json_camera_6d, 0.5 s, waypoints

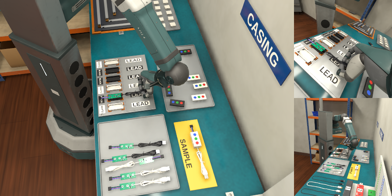R -21 -21 1020, -31 67 67, -34 -74 58, 4, tips 18 33 106, 18 59 108, 7 45 64. Base. Camera 846, -1 -57 -82
{"arm": {"position": [-0.021, -0.021, 1.020], "rotation": [-0.887, 0.050, -0.459, -0.343, -0.738, 0.582], "gripper": 0.004, "thumb": [0.018, 0.033, 0.106], "index": [0.018, 0.059, 0.108], "middle": [0.007, 0.045, 0.064]}, "base": [0.000, 0.000, 0.000]}

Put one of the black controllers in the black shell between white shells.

{"arm": {"position": [-0.021, -0.019, 1.026], "rotation": [-0.895, 0.019, -0.445, -0.320, -0.723, 0.613], "gripper": 0.000, "thumb": [0.018, 0.037, 0.105], "index": [0.018, 0.056, 0.106], "middle": [0.007, 0.045, 0.065]}, "base": [0.000, 0.000, 0.000]}
